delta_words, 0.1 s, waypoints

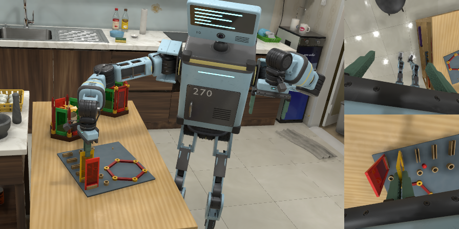R -264 877 1483, 0 100 0, -55 0 83, 5. L 421 566 1380, 0 100 0, -99 0 15, 110. Base. Camera 1025, 5 41 91, 99 -11 0

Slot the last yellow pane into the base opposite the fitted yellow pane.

R left 2 up 23 away 3 cw 1 close 5 L up 1 tipaway 0 B500500500
